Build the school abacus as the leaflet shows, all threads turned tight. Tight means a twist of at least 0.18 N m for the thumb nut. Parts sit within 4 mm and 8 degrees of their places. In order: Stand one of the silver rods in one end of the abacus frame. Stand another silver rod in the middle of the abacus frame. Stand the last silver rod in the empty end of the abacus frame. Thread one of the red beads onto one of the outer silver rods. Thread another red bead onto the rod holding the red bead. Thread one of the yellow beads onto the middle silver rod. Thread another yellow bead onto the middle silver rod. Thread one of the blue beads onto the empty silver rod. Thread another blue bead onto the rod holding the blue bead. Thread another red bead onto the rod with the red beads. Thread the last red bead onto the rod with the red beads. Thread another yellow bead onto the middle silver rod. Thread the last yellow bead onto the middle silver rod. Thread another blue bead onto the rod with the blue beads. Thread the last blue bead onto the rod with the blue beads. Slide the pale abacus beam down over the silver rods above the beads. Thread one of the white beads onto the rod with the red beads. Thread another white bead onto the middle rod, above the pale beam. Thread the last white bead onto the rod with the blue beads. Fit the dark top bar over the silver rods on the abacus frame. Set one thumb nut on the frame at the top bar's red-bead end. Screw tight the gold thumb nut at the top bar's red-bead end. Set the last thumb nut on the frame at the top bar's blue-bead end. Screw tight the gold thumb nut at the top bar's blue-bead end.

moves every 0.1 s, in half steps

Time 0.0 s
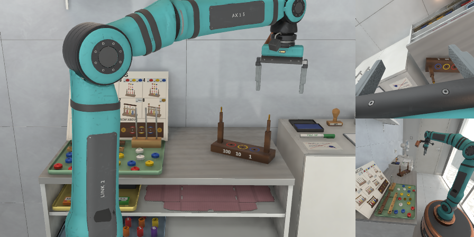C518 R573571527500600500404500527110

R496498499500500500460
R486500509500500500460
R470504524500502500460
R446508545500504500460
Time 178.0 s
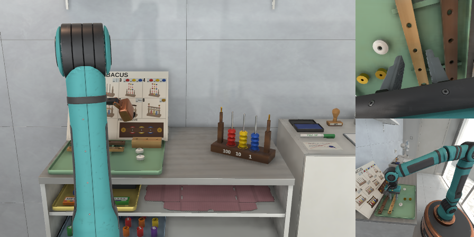C518 R420638597500600500499500600038

R500520500
R500532500
R500538500
R500536498
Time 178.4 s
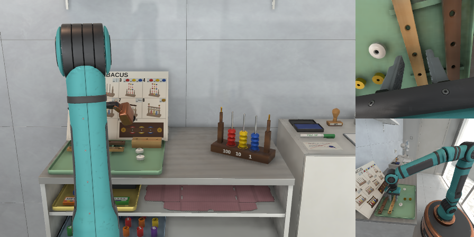C518 R420643597500600500499500600038

R500528498
R501516496
R500506498
hold
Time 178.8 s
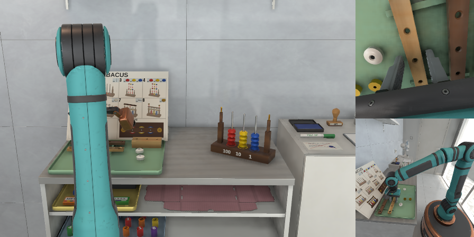C518 R420647597500600500499500600038

hold
R502498499500502500462
hold
hold
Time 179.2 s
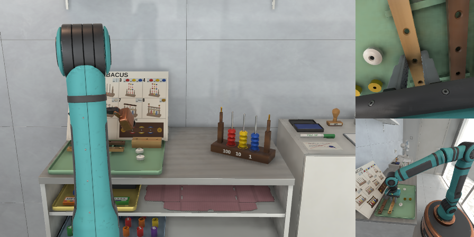C518 R420647597500600500500500600023

hold
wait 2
R502476499
R511452498
R535428498500502500500
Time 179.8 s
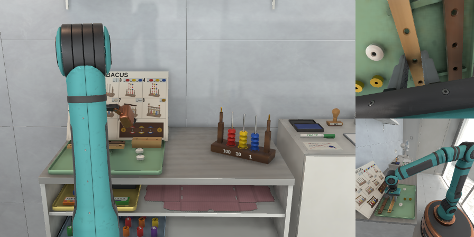C518 R421643597500600500500500600023

R564420497500506500500
R596422496500510500500
R616428497500512500500
R626438498500514500500
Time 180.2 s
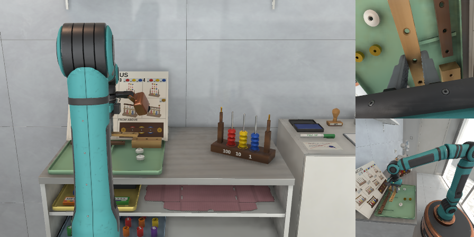C518 R437630597500600500506500600023

R632442497500516500500
R634444497500516498500
R637446496500516498500
R636450498500516498500
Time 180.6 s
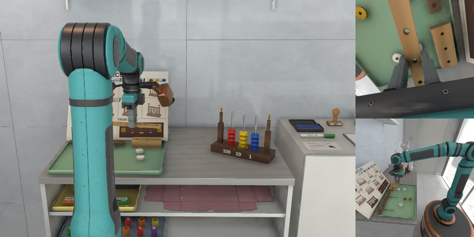C518 R459621597499600500515500599023

R636450498500516498500
R636452498499516498500
R636452498499516498500
R636454498499516498500
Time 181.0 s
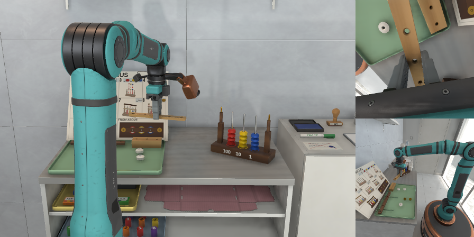C518 R482613597500600500525500597023

R636454498500516500500
R636456498500516500500
R639456496500516498500
R638458498500516498500
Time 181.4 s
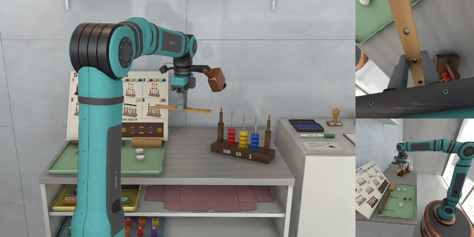C518 R506606597499600500534500594023

R638462498500516498500
R640466499500516498500
R641470497499516498500
R641476497499516498500
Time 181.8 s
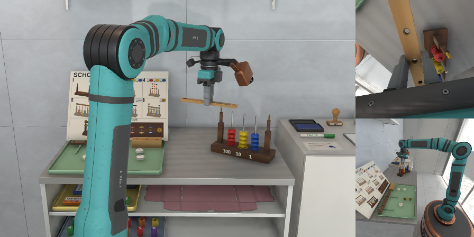C518 R530600597500600500542500591023

R640484499500516500500
R638496498500514500500
R632508499500510498500
R605520499500508498500
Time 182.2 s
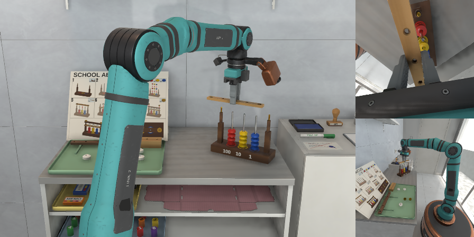C518 R553600597499600500549500587023

R575528497
R540522497
hold
hold
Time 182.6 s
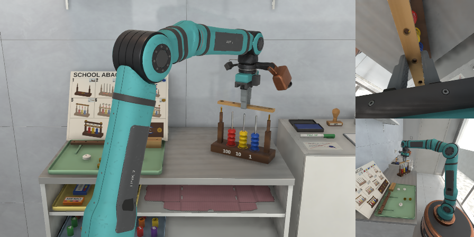C518 R560604597500600500551500586023

hold
hold
hold
R496498499
R494498501
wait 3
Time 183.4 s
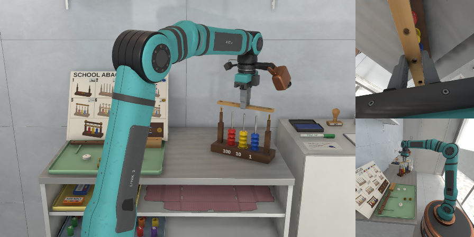C518 R560604597500600500551500586023

R497508497
R497520495
R497526497
R499528498
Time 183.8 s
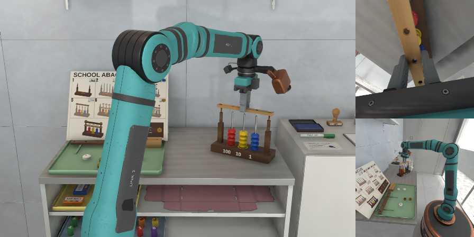C518 R560607597500600500551500586023

R498524500
R499522498
R499520498
R498522500
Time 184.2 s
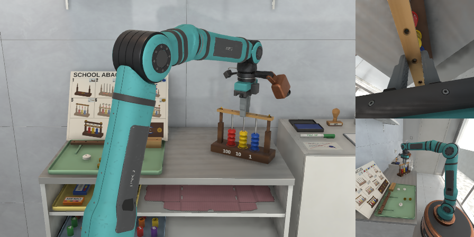C518 R560612596500600500551500586023

R498530500
R496538499
R497542497
R499540498
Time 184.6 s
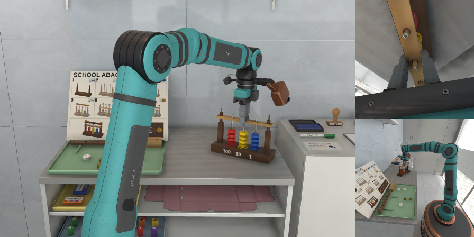C518 R560618597500600500551500586023

R499530498
R499522498
hold
hold
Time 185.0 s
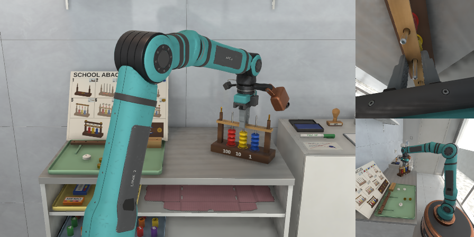C518 R560622597500600500551500586023

hold
hold
R496498499500500500513
hold
hold
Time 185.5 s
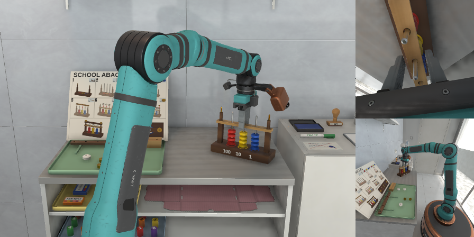C518 R560622596500600500551500586036

hold
R499494498
R499476498
R499450498
R498416500500498500500
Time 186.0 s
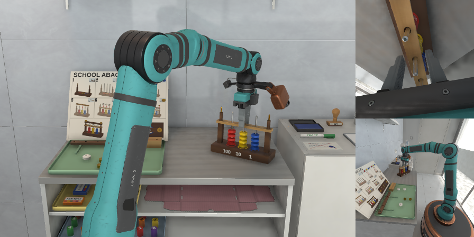C518 R560619596500600500551500586036

R496394501500496500500
R485390501500494500500
R473404500500492500500
R447434498500490500500
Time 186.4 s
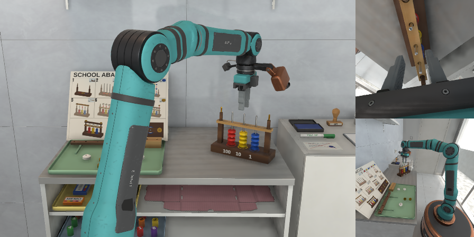C518 R558602597500600500548500588036

R423466494500486500500
R398498490500484500500
R382522484500482500500
R375536482500482500500
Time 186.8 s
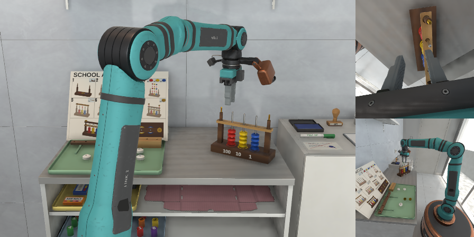C518 R543600595500600500540500592036

R373544480500482500503
R374548478500482500500
R374550476500480500500
R376550476500480500500
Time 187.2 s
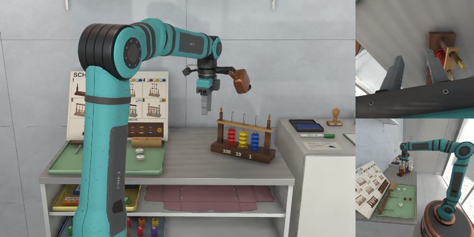C518 R522608592501600500530500595039

R376552476500480502500
R376552476500480502500
R379554475500480502500
R379554475500480500500
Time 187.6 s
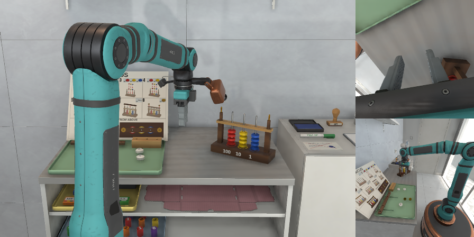C518 R501618588500600499518500598039

R381556473502480500500
R381558473502480500500
R383562474500480502500
R388564477500482502500
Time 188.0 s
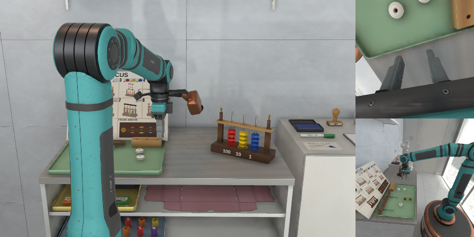C518 R481628584501600500506500600039

R396566479500486502500
R420560483
R444550486502494500500
R471532491
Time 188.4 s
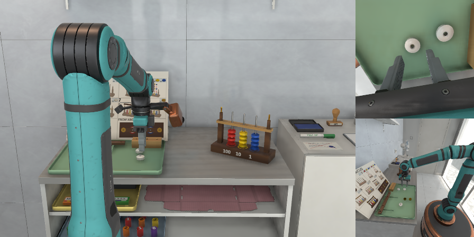C518 R466639581501600500499500600039

hold
hold
hold
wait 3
R502498499
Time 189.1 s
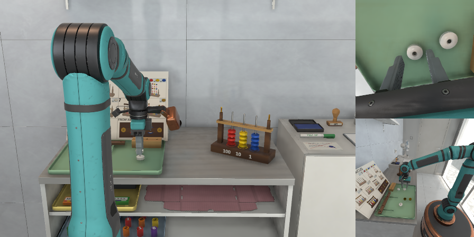C518 R464641580500600500499500600039

hold
hold
hold
R500508498
R500518498
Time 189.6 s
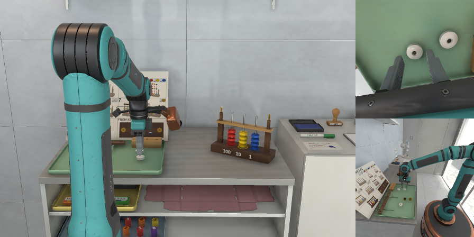C518 R465641580500600500499500600039

R500528498
R500530498
R500526498
R500520498
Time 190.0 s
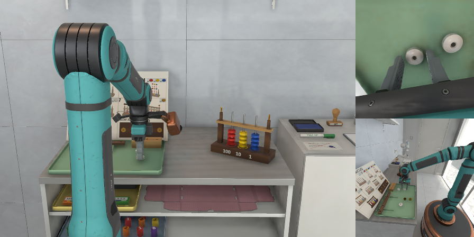C518 R465646580500600500499500600039

hold
R500504498
hold
R500498498500500500461
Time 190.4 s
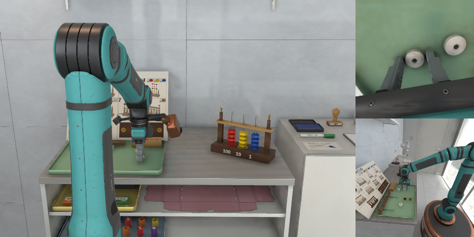C518 R465648580500600500499500600039

hold
hold
hold
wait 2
R502476500
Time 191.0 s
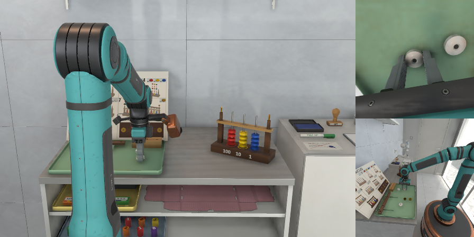C518 R465648580500600500499500600028

R510452502500498500500
R531422508500488500500
R559408512500476500500
R584402520500466500500
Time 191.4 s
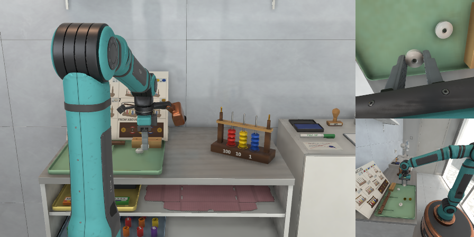C518 R471636582500600500490500599028

R599404524500460500500
R607410526500456500500
R611414527500456500500
R615420528500456498500
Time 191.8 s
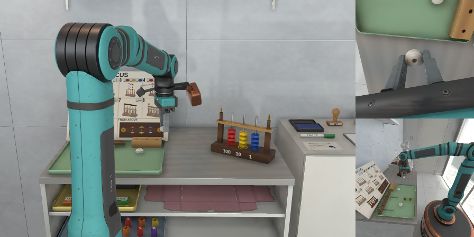C518 R489620587499600500465500594028

R617424528500456498500
R621428527500454498500
R622432530500454500500
R624434530500454500500
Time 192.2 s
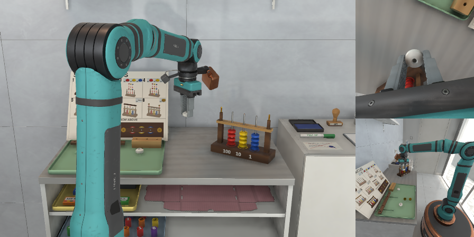C518 R510608592499600500441500581028

R624440530500456500500
R626446531500456498500
R630454531500456498500
R630464531500458498500
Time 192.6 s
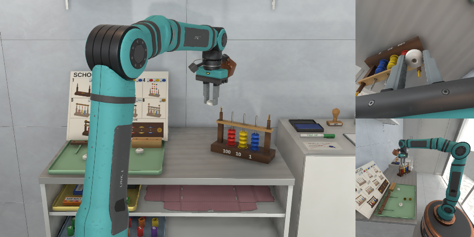C518 R532600598500600500422500563028

R626476531500464498500
R603492525500476498500
R576504518500486500500
R541508508
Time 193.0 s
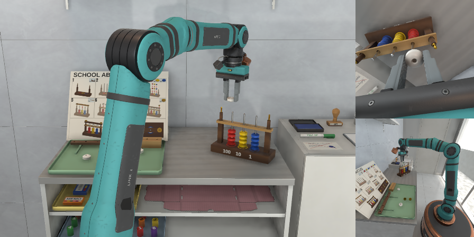C518 R549599602500600500414500551028

R517504504
hold
R499498498500500498500
hold
hold
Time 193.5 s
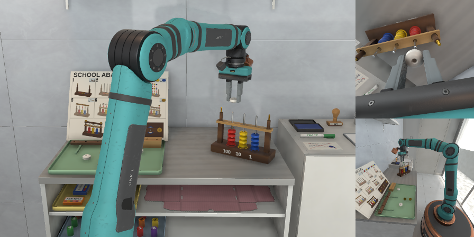C518 R550599603500600500414500550028

R496514499
R496532501
R498546501
R498546500
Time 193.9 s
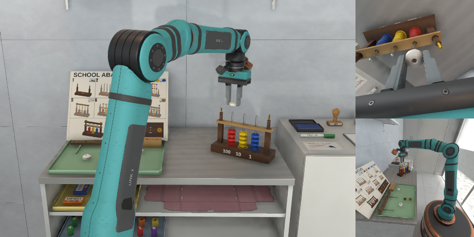C518 R550604603500600500414500550028

R499542498
R499538498
R498542500
R498548500
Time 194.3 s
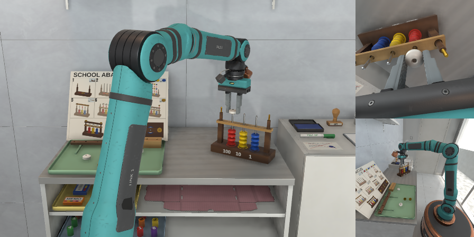C518 R550612603500600500414500550028

R498544500
R497536497500500500510
R497520497500500500508
hold
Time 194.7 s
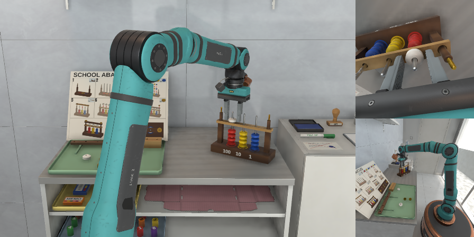C518 R550619603500600500414500550036

R498500500
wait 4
R496496499
hold
hold
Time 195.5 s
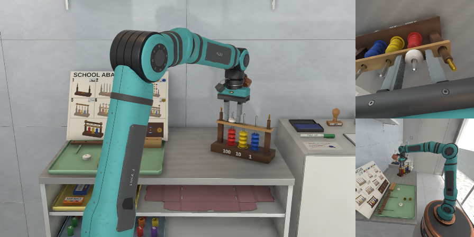C518 R550619603500600500414500550036

hold
R499476498
R497450497
R493416488500502500500
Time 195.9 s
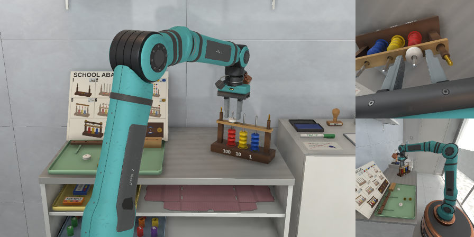C518 R550614603500600500414500551036

R484394480500504500500
R468390470500508500500
R446402466500510500500
R417432468500512500500
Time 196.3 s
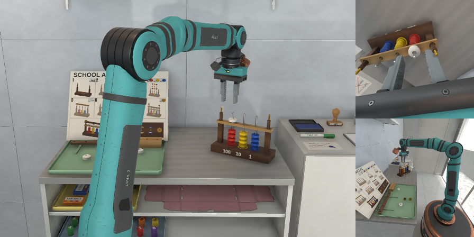C518 R544597598500600500416500554036

R395462473500514500500
R377494481500514500500
R369520487500516500500
R368538493500516500500
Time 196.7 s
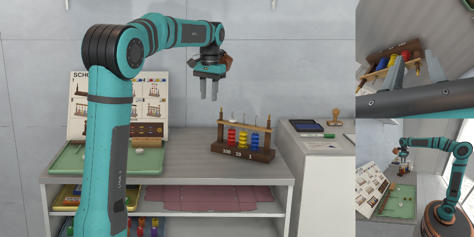C518 R524597595500600500421500562036

R369548497500516500500
R372556500500514500500
R374560501500514500500
R376564501500516502500
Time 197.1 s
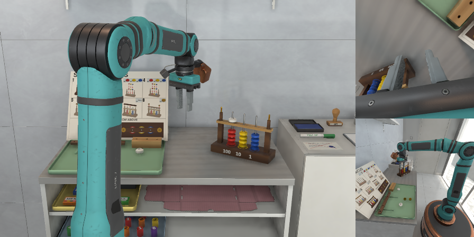C518 R502607595501600500427501568036

R378566503501516502500
R380566504501516502500
R380568502502516500500
R382572502500516500500
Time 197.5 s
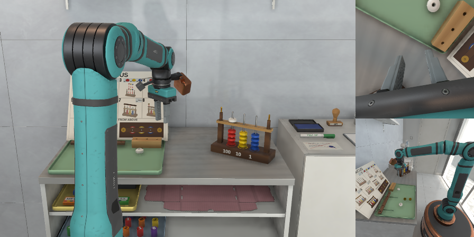C518 R482619596501600500434500575036

R387578501500516500500
R397586502500514502500
R412590499500512502500
R439584498
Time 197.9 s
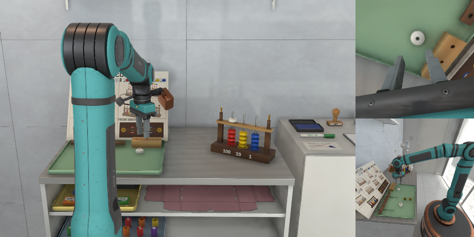C518 R464634596501600499440501580036

R466568496502504500500
R486542497502502500500
hold
hold
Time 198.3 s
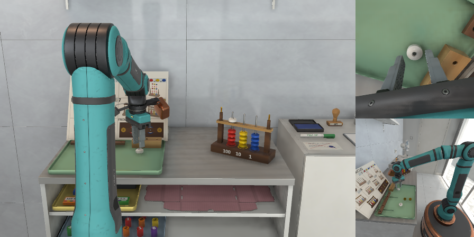C518 R461641596500600500441500581036

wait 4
R502498499
hold
R502498499
hold
